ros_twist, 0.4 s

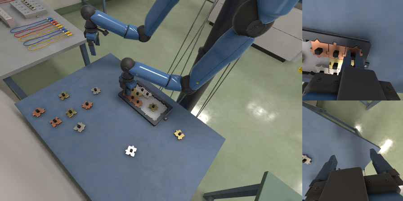R 512 -370 127, -1 0 -100, -44 -90 0, 94. L 409 -30 35, 1 0 -100, 42 -91 0, 13. Base. Camera 594 519 791, -32 -48 -81, -91 40 12

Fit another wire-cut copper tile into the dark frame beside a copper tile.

right_twist: {linear: {x: 0.000, y: 0.000, z: 0.000}, angular: {x: 0.00, y: 0.00, z: 0.00}}
right_gripper: {position: 0.094}
left_twist: {linear: {x: 0.001, y: 0.000, z: -0.002}, angular: {x: 0.00, y: 0.00, z: 0.00}}
left_gripper: {position: 0.028}
cmd_vel: {linear: {x: 0.000, y: 0.000}, angular: {z: 0.000}}
